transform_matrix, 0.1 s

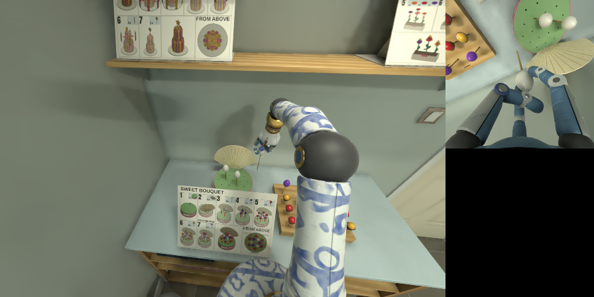R 625 41 1125, 19 8 -98, 79 58 20, 37, tips 0 28 102, 23 12 151, -22 11 151. Base. Camera 25 162 1628, 76 10 -64, 12 -99 0
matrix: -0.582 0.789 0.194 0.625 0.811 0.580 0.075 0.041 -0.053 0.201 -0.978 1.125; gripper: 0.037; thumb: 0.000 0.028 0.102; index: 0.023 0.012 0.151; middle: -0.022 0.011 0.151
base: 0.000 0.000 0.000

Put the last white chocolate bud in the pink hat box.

matrix: -0.583 0.788 0.199 0.641 0.811 0.580 0.079 0.093 -0.053 0.208 -0.977 1.117; gripper: 0.022; index: 0.018 0.011 0.150; middle: -0.016 0.010 0.150
